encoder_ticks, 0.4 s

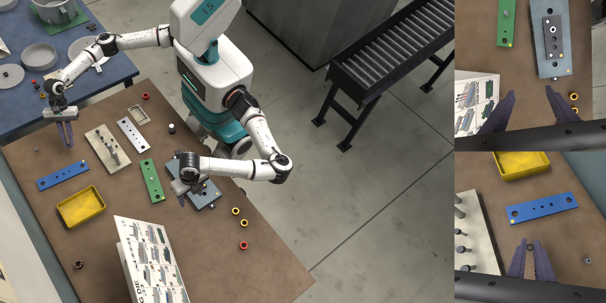R joints 81 32 -80 56 -81 68 -40, 664 -176 56, 23 42 -88, 87 -49 0, 16. L joints 124 72 -108 107 -76 101 -55, 400 380 182, 0 0 -100, -100 -1 0, 67. Torso joints 356. Base. Camera 693 858 1453, -35 -38 -86, -80 59 7
2974,2410,1139,2688,1129,2822,1588,16,3459,2870,821,3265,1182,3197,1425,67,356,0,0,2048

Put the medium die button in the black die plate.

3036,2428,1147,2809,1131,2878,1670,7,3459,2870,821,3265,1182,3197,1425,67,356,0,0,2048
